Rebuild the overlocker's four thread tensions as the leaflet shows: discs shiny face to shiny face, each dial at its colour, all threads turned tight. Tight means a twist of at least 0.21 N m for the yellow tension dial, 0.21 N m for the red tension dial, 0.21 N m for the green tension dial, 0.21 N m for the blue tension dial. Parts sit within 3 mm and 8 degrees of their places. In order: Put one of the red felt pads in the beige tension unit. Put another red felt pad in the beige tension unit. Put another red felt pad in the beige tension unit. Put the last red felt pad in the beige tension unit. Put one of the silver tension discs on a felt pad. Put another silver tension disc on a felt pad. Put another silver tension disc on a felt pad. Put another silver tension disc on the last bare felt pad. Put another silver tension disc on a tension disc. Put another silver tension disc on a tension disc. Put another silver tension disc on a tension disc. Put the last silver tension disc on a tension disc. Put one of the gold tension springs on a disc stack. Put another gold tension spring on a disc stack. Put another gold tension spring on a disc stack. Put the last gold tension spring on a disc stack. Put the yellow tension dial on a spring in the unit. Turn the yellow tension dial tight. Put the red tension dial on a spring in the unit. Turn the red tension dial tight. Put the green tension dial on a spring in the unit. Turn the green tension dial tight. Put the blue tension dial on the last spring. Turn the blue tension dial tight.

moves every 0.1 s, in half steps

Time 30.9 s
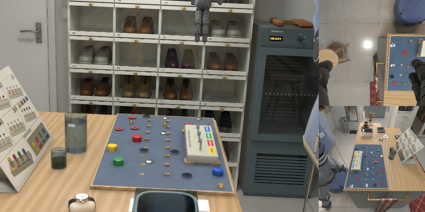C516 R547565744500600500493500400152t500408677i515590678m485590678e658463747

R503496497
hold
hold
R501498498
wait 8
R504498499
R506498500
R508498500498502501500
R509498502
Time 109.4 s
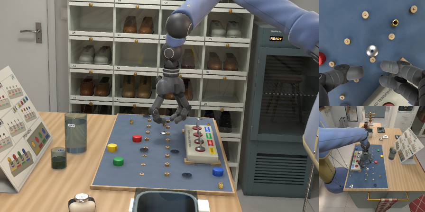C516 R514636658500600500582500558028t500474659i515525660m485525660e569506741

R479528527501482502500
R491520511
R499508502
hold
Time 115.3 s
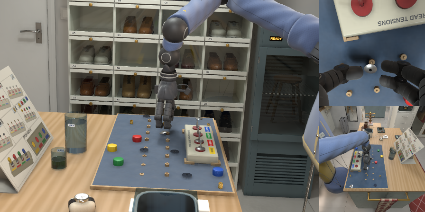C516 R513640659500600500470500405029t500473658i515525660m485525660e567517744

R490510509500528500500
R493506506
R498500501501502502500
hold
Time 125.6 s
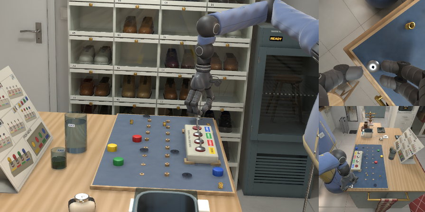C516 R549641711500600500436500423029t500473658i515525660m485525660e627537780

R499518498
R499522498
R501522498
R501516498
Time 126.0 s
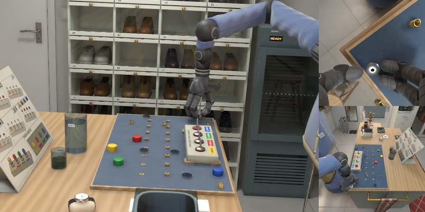C516 R549647711501600500436500423029t500473658i515525660m485525660e626538780

R501508498
R501502498
hold
Rt500504500i500496500m500496500
Rt500505500
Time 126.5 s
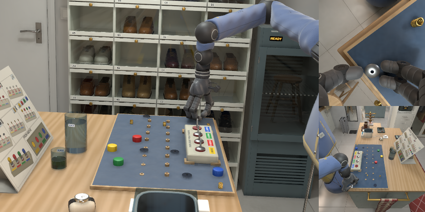C516 R548648711500600500436500423028t500474658i515524660m485524660e626539780

Ri500496500
R504500499t500503501i500496501m500496501
Rt500503501
Rt500499500i500499500m500499500
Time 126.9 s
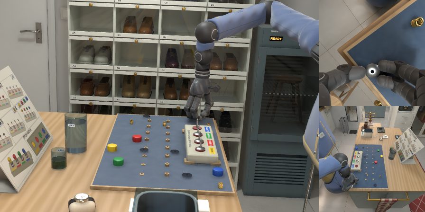C516 R548648711500600500436500423020t500478659i515520660m485521660e626539780

Rt500503498i500497499m500497499
Rt500505497i500496498m500495498
Rt500506497i500495498m500494498
Rt500506497
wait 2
R504492499
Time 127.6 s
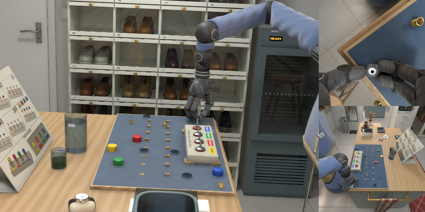C516 R548648711500600500436500423019t500478658i515519660m485521660e626539780

R503480497t500505498i500497499m500495499
R500466487e502486499
R497456476t500504498e489474493
R492448452500498500500
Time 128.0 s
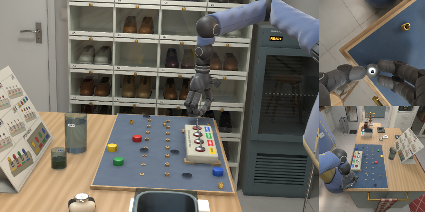C516 R548641707500600500436500423019t500478658i515519660m485520661e625535780

R489448430500496500500i500498499
R487452416
R486456410500498500500e432440462
R485462408500496500500
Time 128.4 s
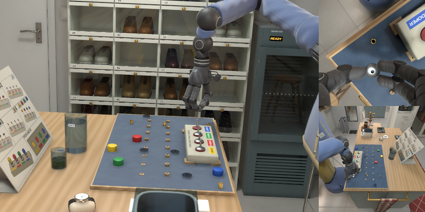C516 R544631690500600501438500422019t500478658i515519660m485520661e611523773

R486466406
R486472406499498498500t500503499
R484474407498496499500e430458448
R486480412e439464451
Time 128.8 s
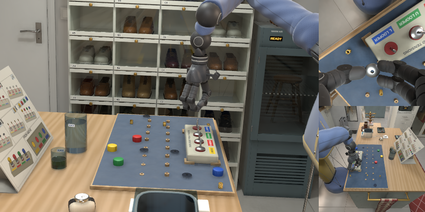C516 R541625669500600501440501420019t500478659i515518660m485520660e593511760

R490486426e450476461
R493496450
R495500470
R498500486
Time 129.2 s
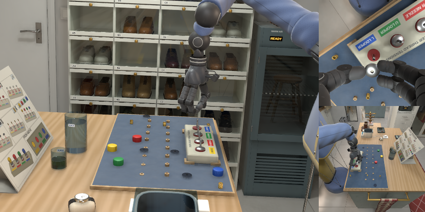C516 R539625660500600500440500420019t500478659i515518660m485520660e583507753

hold
hold
R504498499
hold
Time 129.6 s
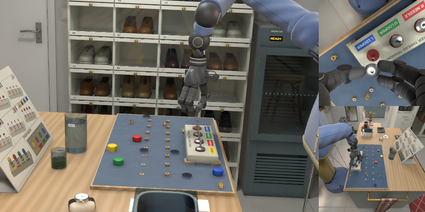C516 R539625660500600500440500420019t500478659i515518660m485520660e583507752

hold
hold
R502498499
Rt500504498i500499500
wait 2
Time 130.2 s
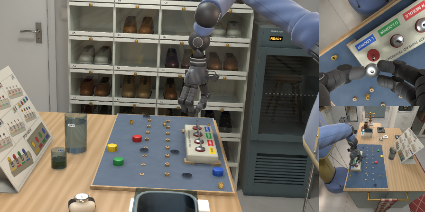C516 R539625660500600500440500420019t500478659i515518660m485520661e583507753

R508500491
R515504487
R515510487
R511512488
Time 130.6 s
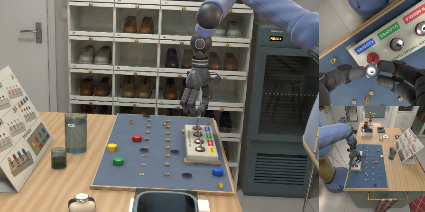C516 R541627658500600500440500420019t500478659i515518660m485520661e582508752

R508512491
R505510494
R503508497
R503504497
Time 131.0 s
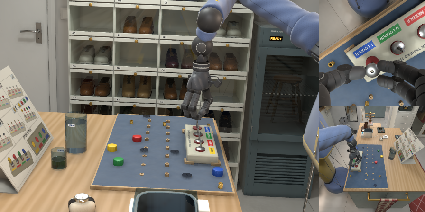C516 R542629657500600500440500420019t500478659i515518660m485520661e580509752

R503504497
R501504498
R501502498
R501502498
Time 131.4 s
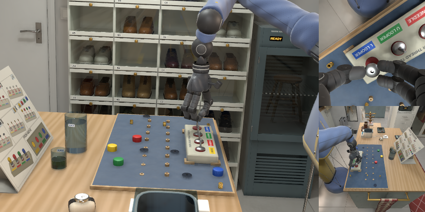C516 R542631657500600500440500420019t500478659i515518660m485520661e580510752

hold
hold
hold
hold
R501502498
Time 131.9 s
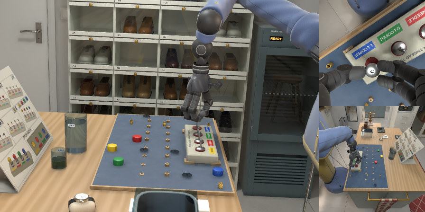C516 R542631657500600500440500420019t500478659i515518660m485520661e580510752

R501508498e500502500
R502512499e500504500
R502514499e499512502
R503518497e495520506
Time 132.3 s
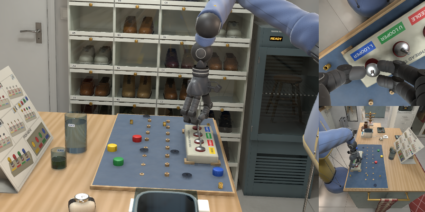C516 R542635657500600500440500420018t500478659i515518660m485520661e579511751

R503518497i500497499m500495497
R503516497i500498499
R503510497t500503499m500496498
R503504497t500501500i500500499m500499500
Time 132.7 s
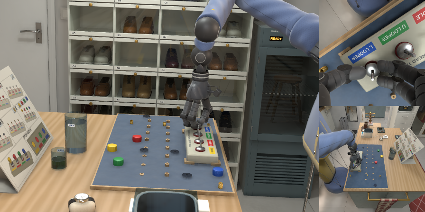C516 R542638657500600500440500420018t500478659i515517660m485520660e577513751

R503502497t500499500i500501500m500501500
Rt500498499i500503500m500503500
Rt500496500i500505501m500504500
Rt500495500i500506501m500505500
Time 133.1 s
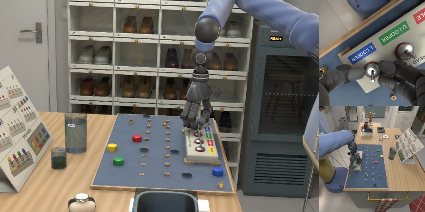C516 R542639657500600500440500420023t500476659i515520660m485523660e577514751

Rt500497500i500505500
Rm500502500
R501494498i500502500
R501482498
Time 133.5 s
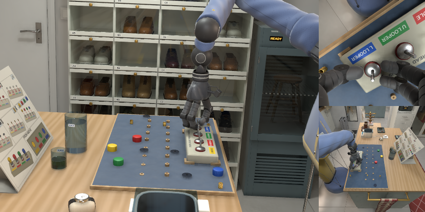C516 R542638657500600500440500420029t500473658i515524660m485525660e577514751

R499468498501498502500
R493448490501490502500
R481438479502476499500e502462485
R458454458501456498500e474460462
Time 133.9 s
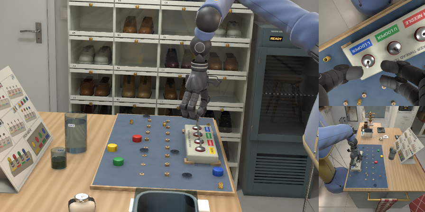C516 R539627655500600500451500413029t500473658i515525660m485525660e578508749

R436478440499436498500e447474443
R426496435500424500500e437484436
R430506435500420500500e437494436
R435510438498418501500e442498438
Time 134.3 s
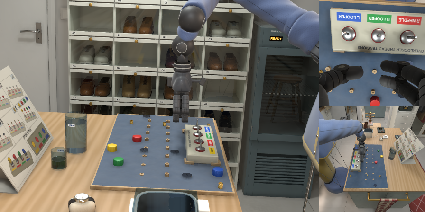C516 R523628641501600500506500400029t500473658i515525660m485525660e565503735

R436512440499418502500e444500440
R436516440499418502500e445502437
R435522438499416502500e446506433
R433526437499420502500e448508430
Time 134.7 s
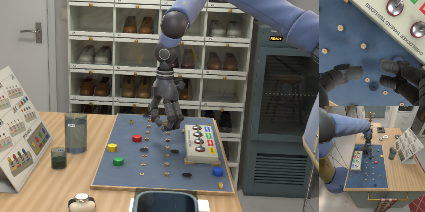C516 R508632628501600500563500422029t500473658i515525660m485525660e552502719

R433530437499428502500e447512428
R439532443499446502500e453516435
R451532454499464502500
R470526471499482502500
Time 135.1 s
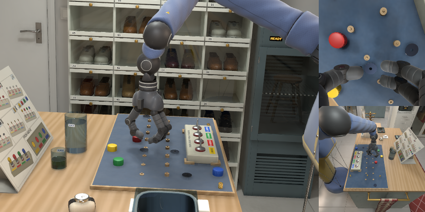C516 R495639617501600500586500450029t500473658i515525660m485525660e542504704

R485518484
R496510495
hold
hold
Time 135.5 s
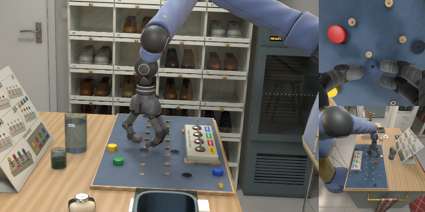C516 R494641616500600500587500450029t500473658i515525660m485525660e540506702

hold
R501508498
R501518498
R502522499
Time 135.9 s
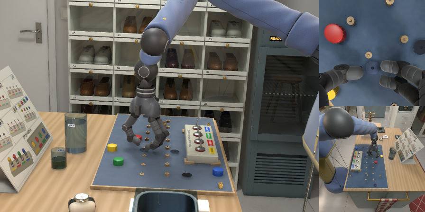C516 R494644616500600500587500450029t500473658i515525660m485525660e539508702

R502520499
R501516498
R501510498
R501504498
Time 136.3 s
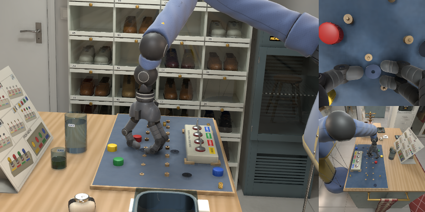C516 R494648616500600500587500450029t500473658i515525660m485525660e538510702

hold
Rt500505500i500496500m500496500
Ri500495500m500495500
Rt500505500
Rt500503500i500495500m500495500
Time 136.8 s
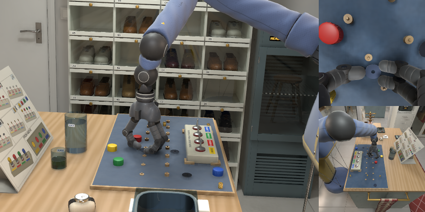C516 R494648616500600500587500450021t500478658i515521660m485522660e538511702

Rm500496500
Rt500502500
Rt500499500i500501500m500501500
Rt500501499i500499499m500499499
hold
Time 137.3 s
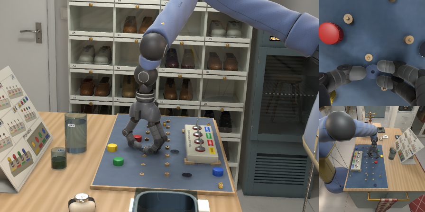C516 R494648616500600500587500450017t500479658i515518659m485519659e538511702

Rt500502500i500498500m500498500
Rt500502500
hold
Rt500502499m500497499
Ri500498499
hold
R504498499
R504488499
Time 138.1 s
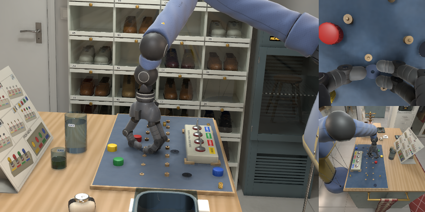C516 R494647616500600500587500450015t500479658i515517659m485518659e538510702

R505478496
R517466493502502499500t500502500i500498500m500498500e508480500
R534458488502506499500e513472502
R559450480500508500500e517472507
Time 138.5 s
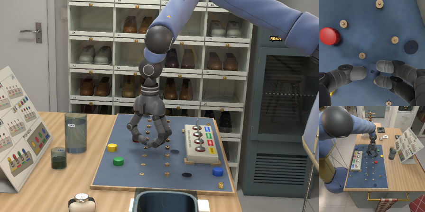C516 R499640615500600500585500448015t500479658i515516659m485517660e540506702

R578448474500510500500t500503499e517472509
R587450472500512500500e518470505
R591454470499514498500i500497499m500497499
R595458469501514498500
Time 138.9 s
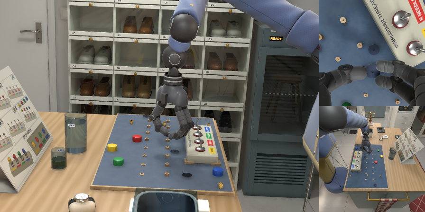C516 R518630609499600500580500440015t500480658i515516660m485517660e544499704

R593462468501514498500e508476493
R587470470499510498500e508478491
R576478475499506498500e506484492
R555488481
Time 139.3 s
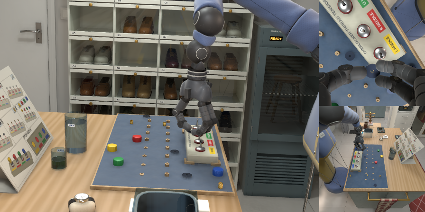C516 R535624603499600500576501435014t500480659i515516660m485517660e546493701

R534496488
R517500493
hold
hold
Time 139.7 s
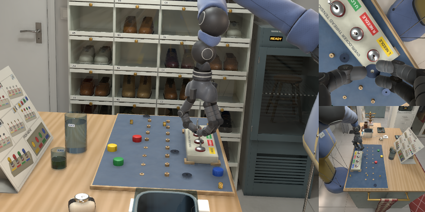C516 R538625602500600500576500435014t500480659i515516660m485517660e546493700

hold
hold
hold
R501498496
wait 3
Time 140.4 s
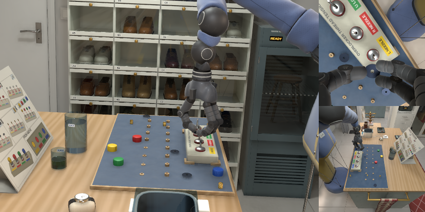C516 R538625602500600500576500435014t500480659i515516660m485517660e546493700

R509502503
R513506509
R514510511
R511512509
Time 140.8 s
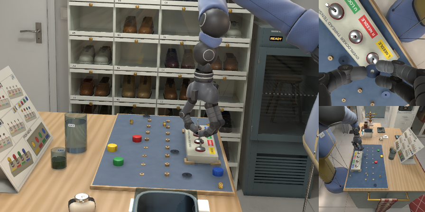C516 R540626604500600500576500435014t500480659i515516660m485517660e546494702

R507512504
R506512500
R504508499
R501506498
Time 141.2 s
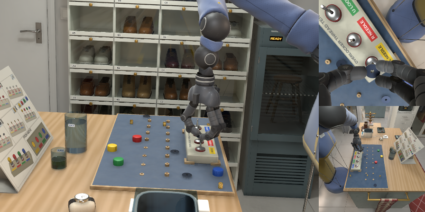C516 R541629605500600500576500435014t500480659i515516660m485517660e545496702

R501504498
R501504498
R501504498
hold
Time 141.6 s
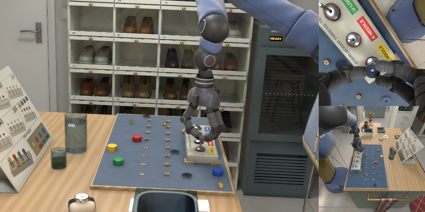C516 R541630605500600500576500435014t500480659i515516660m485517660e544497702

R502500499
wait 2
R503498497
hold
R501502498
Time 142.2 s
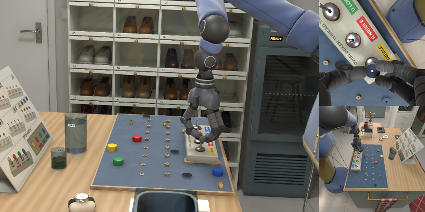C516 R541631605500600500576500435014t500480659i515516660m485517660e544497702

R501508498
R501514498
R501518498e493512498
R501518498
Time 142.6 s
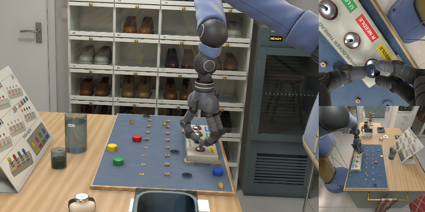C516 R541635605500600500576500435014t500480659i515516660m485517660e543499701

R503516497m500498500
R503510497t500501500i500499500m500499500
R501504498t500499500i500501500m500501500
R501500498t500498500i500502500m500502500
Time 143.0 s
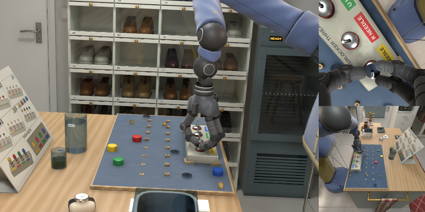C516 R541637605500600500576500435015t500479659i515516660m485517660e541501700

Rt500496500i500504500m500504500
Rt500495500i500505500m500505500
Rt500495500i500507500m500506500
Rt500497500
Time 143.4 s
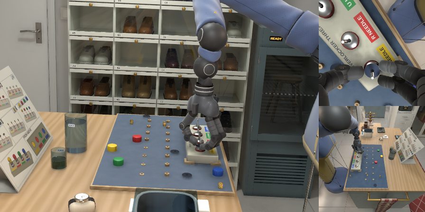C516 R541637605500600500576500435026t500474659i515522660m485523660e541501700

hold
R502496499
R502484499
R500472494
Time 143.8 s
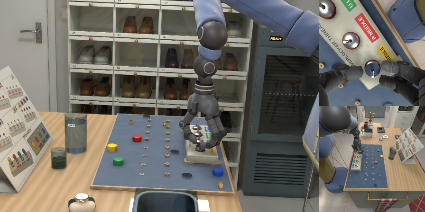C516 R541635605500600500576500435029t500473659i515525660m485525660e542500701

R494468475
R487474450e490484459
R477492425e473496433
R471510411e462512415
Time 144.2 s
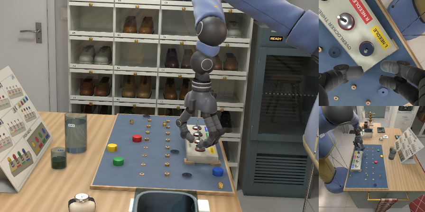C516 R537632593500600500576500435029t500473659i515525660m485525660e540497692

R470524407e459522412
R470528409e462526415
R475528418
R479526431
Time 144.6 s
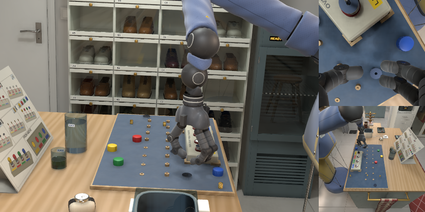C516 R530638574501600500576500435029t500473659i515525660m485525660e531502672

R486522454
R494518475
R499508490
hold
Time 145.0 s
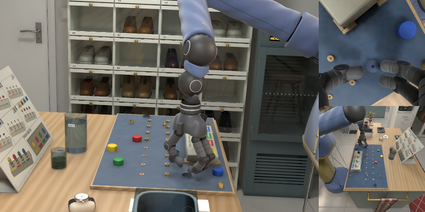C516 R528641570500600500576500435029t500473659i515525660m485525660e528506666

hold
hold
R501508498
R503518497
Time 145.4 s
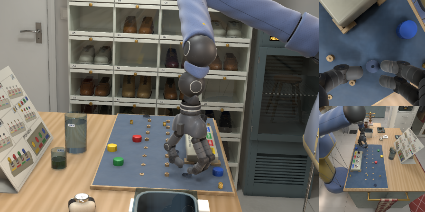C516 R528643570500600500576500435029t500473659i515525660m485525660e528506666

R504524499
R502522499
R501518498e496510493
R501510498e498506494
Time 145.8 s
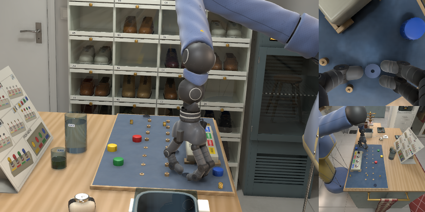C516 R528647570500600500576500435029t500473659i515525660m485525660e527509664

hold
Rt500506500i500496500m500496500
Rt500507500i500495500m500495500
hold
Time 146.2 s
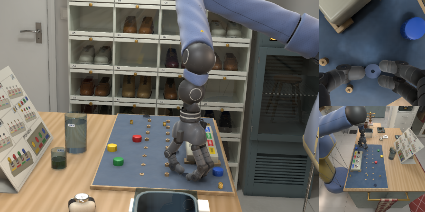C516 R528647570500600500576500435021t500478659i515521660m485521660e527509664

Ri500495500m500495500
Rt500502500
Rt500499500i500499500m500499500
Rt500500498i500499499m500499499
Rm500500499
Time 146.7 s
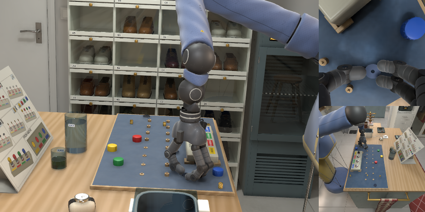C516 R528648570500600500576500435018t500478658i515519660m485519660e527509664

Rt500503498i500498499m500498499
R502500499t500503500m500498500
hold
hold
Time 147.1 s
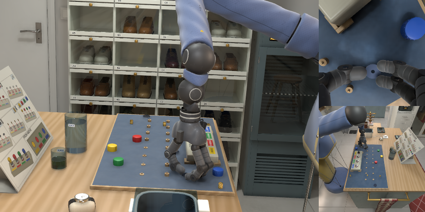C516 R528648570500600500576500435016t500480658i515518659m485518660e527509665

R503490497
R504480499
R504468507i500498500m500498499
R506458521t500502499
